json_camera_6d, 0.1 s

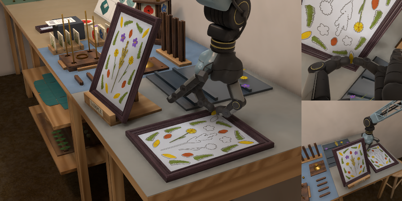R 168 29 1141, -4 87 48, -79 -32 52, 6, tips 0 -17 158, 30 119 162, 0 12 160, -30 115 165. Camera 560, -4 -90 -44
{"arm": {"position": [0.168, 0.029, 1.141], "rotation": [-0.612, 0.363, -0.702, -0.790, -0.322, 0.522], "gripper": 0.006, "thumb": [0.000, -0.017, 0.158], "index": [0.030, 0.119, 0.162], "middle": [0.000, 0.012, 0.160], "ring": [-0.030, 0.115, 0.165]}}

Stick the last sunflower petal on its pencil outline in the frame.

{"arm": {"position": [0.168, 0.031, 1.142], "rotation": [-0.615, 0.362, -0.701, -0.788, -0.317, 0.527], "gripper": 0.004, "thumb": [0.000, -0.016, 0.157], "index": [0.030, 0.121, 0.160], "middle": [0.000, 0.012, 0.160], "ring": [-0.030, 0.120, 0.160]}}
